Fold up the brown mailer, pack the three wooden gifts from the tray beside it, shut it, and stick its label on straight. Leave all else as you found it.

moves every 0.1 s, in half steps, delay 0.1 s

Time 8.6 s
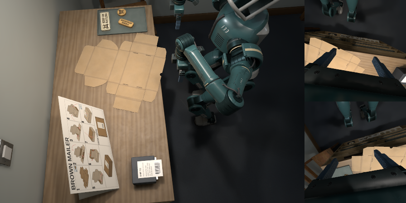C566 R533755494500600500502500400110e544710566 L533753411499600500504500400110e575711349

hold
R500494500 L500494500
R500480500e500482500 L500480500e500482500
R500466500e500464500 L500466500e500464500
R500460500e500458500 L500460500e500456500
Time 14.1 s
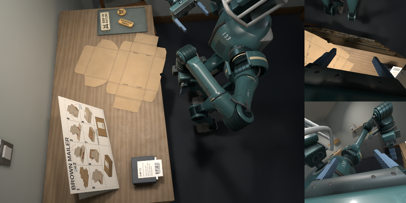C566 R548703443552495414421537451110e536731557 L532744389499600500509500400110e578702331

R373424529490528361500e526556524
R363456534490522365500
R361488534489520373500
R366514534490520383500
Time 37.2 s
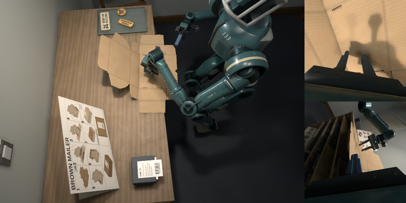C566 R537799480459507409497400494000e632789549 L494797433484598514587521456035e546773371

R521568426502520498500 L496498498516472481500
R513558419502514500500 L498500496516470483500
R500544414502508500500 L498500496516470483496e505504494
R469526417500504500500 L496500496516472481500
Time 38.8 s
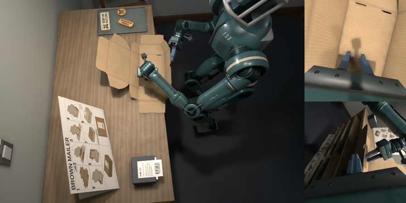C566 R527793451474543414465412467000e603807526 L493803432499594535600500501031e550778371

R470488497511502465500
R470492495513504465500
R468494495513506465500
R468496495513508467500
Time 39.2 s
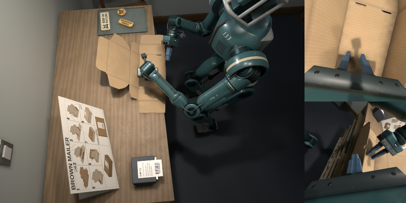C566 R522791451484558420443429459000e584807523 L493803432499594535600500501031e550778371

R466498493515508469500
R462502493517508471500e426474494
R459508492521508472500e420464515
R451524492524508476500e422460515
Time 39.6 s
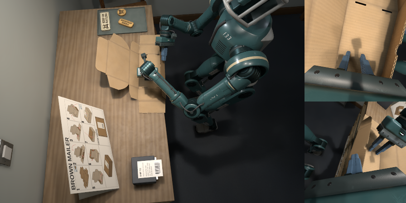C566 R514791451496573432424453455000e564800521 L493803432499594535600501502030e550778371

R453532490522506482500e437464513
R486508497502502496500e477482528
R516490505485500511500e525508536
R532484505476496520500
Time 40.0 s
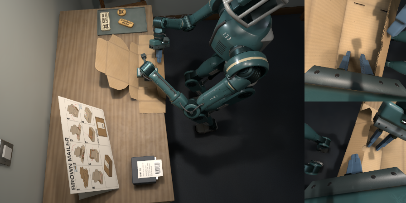C566 R511793450498577436421460454000e556796524 L493803432499594535600501502030e550778371

R532488503478492522500
R528498502482492525500
R524504504484492527500
R522504504486492527500
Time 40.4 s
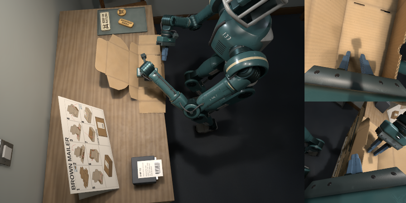C566 R518790450489565425432440458000e567800530 L493803432499594535600501502030e550778371

R522504504485492529500
R533494513485494531500
R544486528487494533500
R550492551489496533500
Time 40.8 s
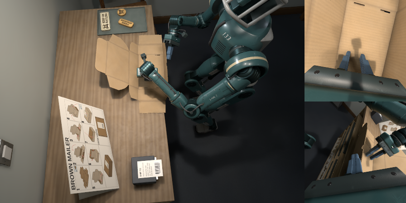C566 R525789453480552417451421463000e582803536 L493803432499594535600501502030e550778371

R551504563491498531500
R532506543494500520500
hold
R496502500
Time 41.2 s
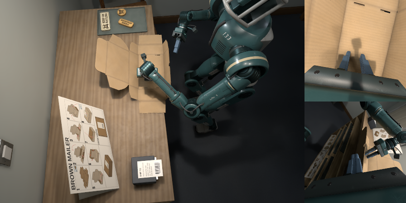C566 R534788462473542413467412467000e604799548 L493803432499594535600501502030e550778371

hold
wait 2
R500502500
hold
hold
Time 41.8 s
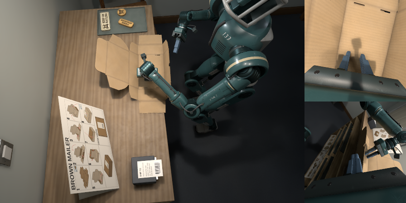C566 R534789462473542413466412467000e604799548 L493803432499594535600501502030e550778371

hold
R498502498497504486510
R498502498497508470507
R498500500495508463500
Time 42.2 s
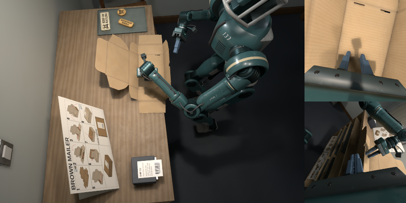C566 R534789462475543414459414469006e604799548 L493803432499594535600501502030e550778371

R498500502495508463500
R498502502495510463504
R498502500495510465505
R498504502495510463500
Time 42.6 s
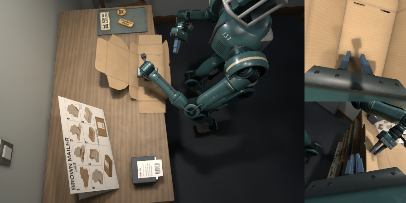C566 R534789462481547414435428475008e600800546 L493803432499594535600501502030e550778371

R496504504495510463500
R498504504495508465500
R497504506495508465504
R497504508495510463500
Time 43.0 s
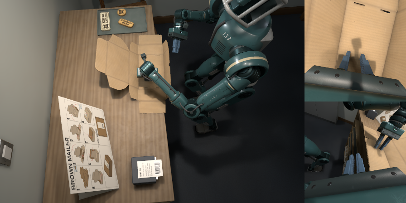C566 R534789463488548413417448482012e597801545 L493803432499594535600501502030e550778371

R497504508495510463500
R497506510495510465500
R497508516497510466504e498502496
R494512526497510466500
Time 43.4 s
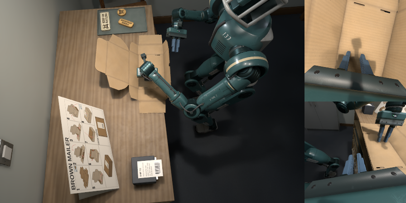C566 R534791466495548413403475492016e595801545 L493803432499594535600501502030e550778371

R491514537495508467500
R484518565496506476500
R473518582499502490506
R459512561499500506500
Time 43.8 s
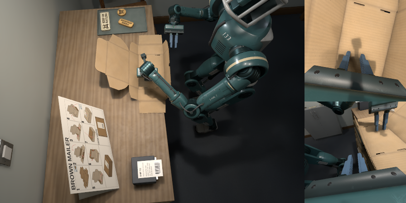C566 R531793477499547412400492497020e597800548 L493803432499594535600501502030e550778371

R449504528500500518512
R456498502500500522500
R469496489500502520515
R476498478501502516500
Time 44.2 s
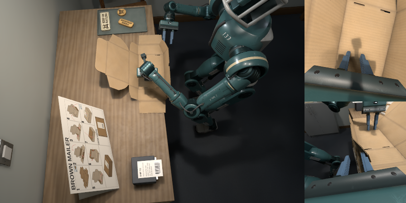C566 R522794482493546411402480497038e593798550 L493803432499594535600501502030e550778371

R479498468501500516507
R478500458500500518500e487514469
R478502450498500518492
R485504446499500510500
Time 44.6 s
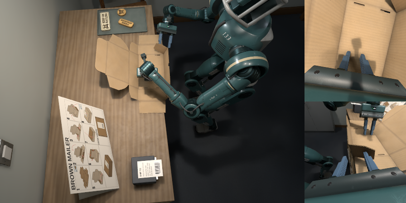C566 R518793474487544411406467497049e591801545 L493803432499594535600501502030e550778371

R494506449500500502486
R501504460
R504502472500500500485
R506504478
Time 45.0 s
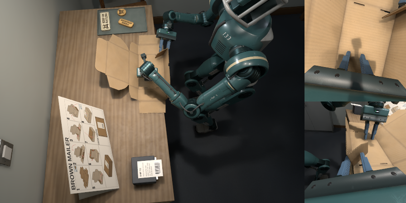C566 R517794465486544411407464497027e588803539 L493803432499594535600501502030e550778371

R508502481500500500485
R509500485
R507496489
R503496488
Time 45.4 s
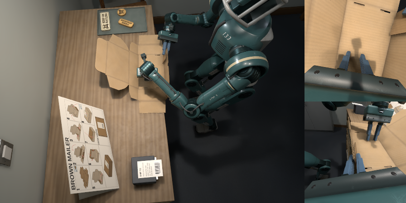C566 R520794462486545412407464497009e589804538 L493803432499594535600501502030e550778371

R499496492498500500509
R494500499
R489504507498500500516
R487504513
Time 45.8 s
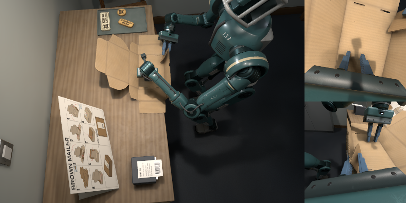C566 R519794462486544411407464497026e589804538 L493803432499594535600501501030e550778371

R487502515500500500513
R488502517
R490500519500500500511
R492498527
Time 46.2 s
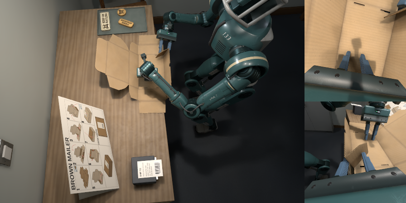C566 R517794465486544411407464497043e588803539 L493803432499594535600501501030e550778371

R491496539
R492494564
R491492584500502496493
R471496580501510486500e496486528
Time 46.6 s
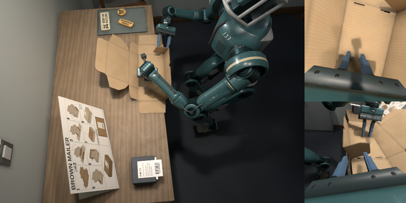C566 R516792476486544411407464498048e589801544 L493803432499594535600501501030e550778371

R448504562500518478490
R436508545500520474500
R431510532500520472492
R428510524500522472500
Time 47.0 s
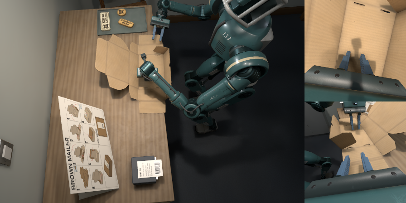C566 R505793489482547414402480510029e585798548 L493803432499594535600501501030e550778371

R424510519500522472493
R412512518500522474500
R406514514500518476500
R403514508500514482500
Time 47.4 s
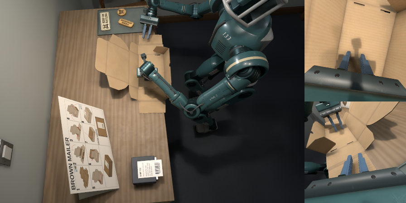C566 R487795494478551417403500526018e572794548 L493803432499594535600501502030e550778371

R402514499501508490500
R405516490500504496500
R416520477500502498497
R446522447
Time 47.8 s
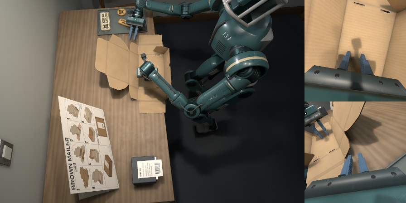C566 R466797493477552418405508531018e554788541 L493803432499594535600501502030e550778371

R479520422
R495516441
hold
R498504496
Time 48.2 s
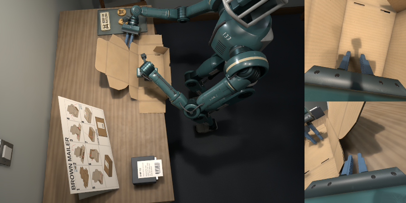C566 R462800482477553418405507532015e548787533 L493803432499594535600501502030e550778371

hold
R500502498500498498503
R514492501495488492503
R528478502487480483506
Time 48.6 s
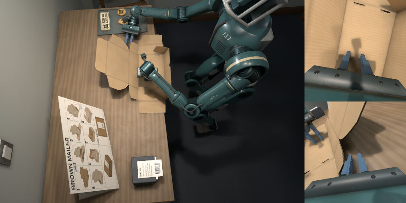C566 R463799482481552417405510528018e547786533 L493803432499594535600501502030e550778371

R534472501487472485500
R539474495489468491511
R539482487488468497500
R536490481486472501514
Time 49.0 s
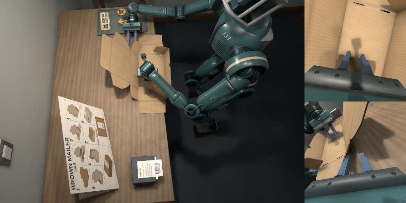C566 R470794482501546411402519509033e544783533 L493803432499594535600500502030e550778371

R528496474486484499500
R521500470487498491508
R522502460485502487500
R520502452483504486492
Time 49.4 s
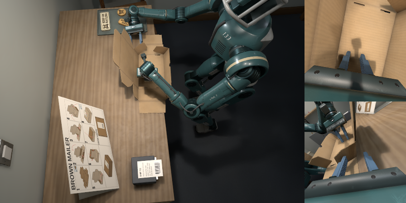C566 R477793476511536407403523497050e545785530 L493803432499594535600501501030e550778371

R513504447483506490500
R503506448484506497483
R496506459490504499500
R495504467494502499485
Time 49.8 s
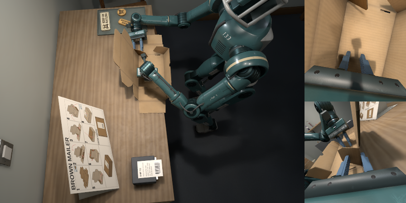C566 R479793465509524403404528498031e549790525 L493803432499594535600500501030e550778371

R490502475496500500500
R488500481496500500490
R487498485496500500489
R489498489
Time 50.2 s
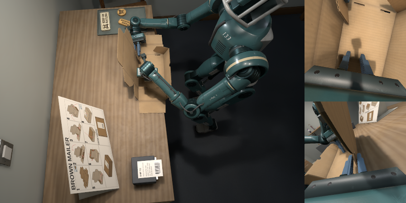C566 R477793461509521403404528497010e548790521 L493803432499594535600500501030e550778371

R493498491
R495498494500502502509
R500500498
R504502502502500500519
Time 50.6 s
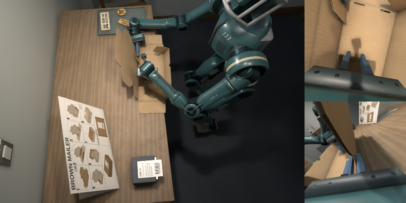C566 R477793460509520402404527497015e547789520 L493803432499594535600500501030e550778371

R507504511504500500500
R509506515504500500513
R506504519504498500500
R504502522506498501511
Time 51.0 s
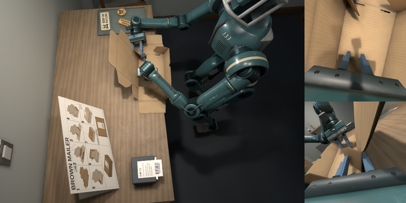C566 R479793462509522403404527497040e548791522 L493803432499594535600501501030e550778371

R504500528508498501500
R503500538508498499500
R497494558508498499500
R498484568508498503500 L502522500500500498500
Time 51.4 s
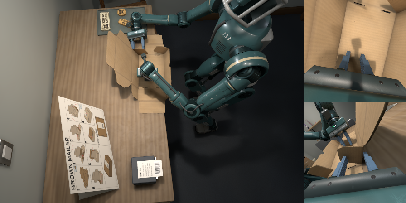C566 R480793469511527404404528497049e549790526 L493803432499594535600501501030e550778371

R520462546513496511500 L501492490510498499500
R545442512522496522494 L500462476520496500500
R557436493526496526500 L502450458528494504500e526502454
R553444487526496526495 L507464446532492505497
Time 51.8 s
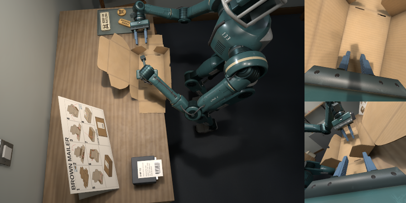C566 R486784477509541409401516498043e551789534 L493797428499589545600500504031e552778368

R538460479528496525500 L510480437534490503500
R529474470528496523495 L510484429534490503497
R518490455531498517500 L509490424532488503500
R509502439535498509497 L505494422530486503497
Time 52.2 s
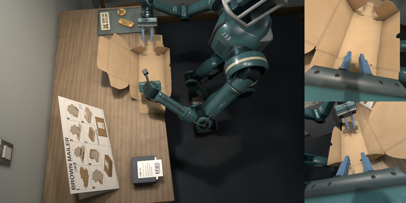C566 R494776471501560420400499498035e551788538 L495793413492575565599501512025e563782356

R504510428536498501500 L491502419528484500500
R504512426536500497500 L473508417526480500496
R506518432539500495500 L450512423522476498500
R506528436538500497500 L434516432520476498500
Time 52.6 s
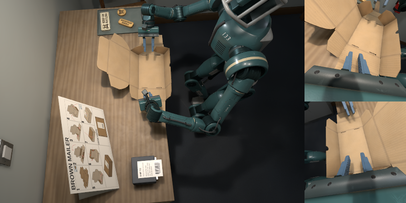C566 R496778456501580440400499497032e541782530 L491793396481560578597498526018e573784350

R505554446536500499500 L418516449514482499500
R506580458532500501500 L410516468508488499500
R504590474522500500500 L406516492
R503584488510500501500 L415518513
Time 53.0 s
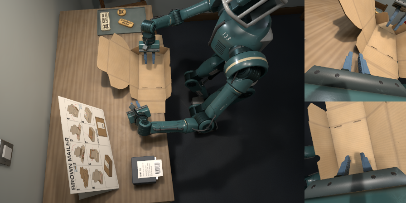C566 R496792446501593464400500497032e535778519 L473797386473552581593493536018e564780353

R500568496 L443518551498498500500
R500550500500500500500 L475518578
R502530502 L493514558
L496508520
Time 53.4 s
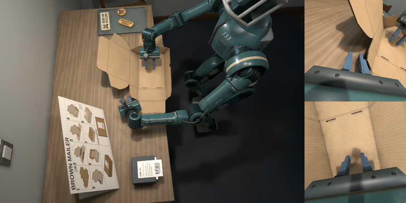C566 R496802445500594465400499497031e538781518 L464800397472552580593493537018e553776362

hold
hold
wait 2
L496504500
L494504499
